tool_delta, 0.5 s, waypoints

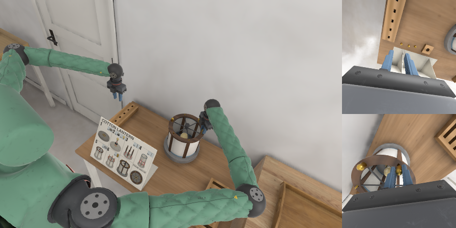R 311 946 766, 0 100 0, 31 0 -95, 17. L -240 900 944, 0 100 0, 89 0 -45, 30. Base. Camera 1981, 8 73 68, 99 -11 0

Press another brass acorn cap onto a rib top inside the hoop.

R499498506500500500483 L500500500500500500500
